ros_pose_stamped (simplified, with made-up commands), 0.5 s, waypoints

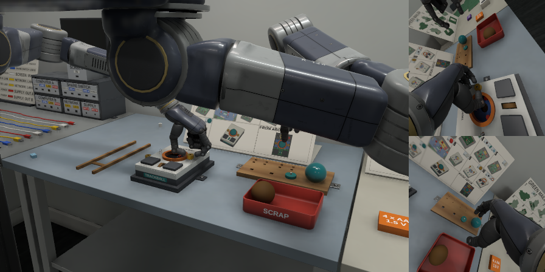R 458 -294 152, 0 0 -100, 100 0 0, 63, tips 15 8 124, 24 85 125, 7 86 126, -10 40 66, -21 40 59. L 427 -49 51, 0 1 -100, -31 95 1, 11, tips 18 -29 106, 18 -66 108, 6 -44 74, -10 -41 64, -22 -40 58. Base. Camera -270 -466 382, 83 45 -32, 48 -88 0
right_pose: {position: {x: 0.4582, y: -0.2941, z: 0.1525}, orientation: {x: -0.706, y: -0.709, z: 0.000, w: 0.001}}
right_gripper: {position: 0.0627}
right_thumb: {thumb_x: 0.0148, thumb_y: 0.0077, thumb_z: 0.1244}
right_index: {index_x: 0.0240, index_y: 0.0852, index_z: 0.1254}
right_middle: {middle_x: 0.0066, middle_y: 0.0856, middle_z: 0.1256}
right_ring: {ring_x: -0.0101, ring_y: 0.0404, ring_z: 0.0661}
right_little: {little_x: -0.0211, little_y: 0.0395, little_z: 0.0593}
left_pose: {position: {x: 0.4273, y: -0.0490, z: 0.0510}, orientation: {x: -0.156, y: 0.988, z: 0.004, w: 0.000}}
left_gripper: {position: 0.0110}
left_thumb: {thumb_x: 0.0180, thumb_y: -0.0285, thumb_z: 0.1060}
left_index: {index_x: 0.0177, index_y: -0.0656, index_z: 0.1079}
left_middle: {middle_x: 0.0060, middle_y: -0.0435, middle_z: 0.0735}
left_ring: {ring_x: -0.0099, ring_y: -0.0406, ring_z: 0.0645}
left_little: {little_x: -0.0217, little_y: -0.0397, little_z: 0.0581}
base: {forward: 0.0000, left: 0.0000, turn_left: 0.000}

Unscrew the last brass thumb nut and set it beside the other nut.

right_pose: {position: {x: 0.4583, y: -0.2943, z: 0.1524}, orientation: {x: -0.707, y: -0.707, z: 0.000, w: 0.000}}
right_thumb: {thumb_x: 0.0148, thumb_y: 0.0078, thumb_z: 0.1244}
right_index: {index_x: 0.0239, index_y: 0.0851, index_z: 0.1254}
right_middle: {middle_x: 0.0067, middle_y: 0.0862, middle_z: 0.1255}
right_ring: {ring_x: -0.0102, ring_y: 0.0405, ring_z: 0.0648}
right_little: {little_x: -0.0215, little_y: 0.0395, little_z: 0.0587}
left_pose: {position: {x: 0.4261, y: -0.0517, z: 0.0516}, orientation: {x: 0.237, y: 0.972, z: 0.003, w: -0.002}}
left_gripper: {position: 0.0116}
left_thumb: {thumb_x: 0.0180, thumb_y: -0.0287, thumb_z: 0.1059}
left_index: {index_x: 0.0176, index_y: -0.0655, index_z: 0.1079}
left_middle: {middle_x: 0.0061, middle_y: -0.0435, middle_z: 0.0739}
left_ring: {ring_x: -0.0099, ring_y: -0.0407, ring_z: 0.0647}
left_little: {little_x: -0.0213, little_y: -0.0392, little_z: 0.0594}
base: {forward: 0.0003, left: 0.0001, turn_left: 0.000}
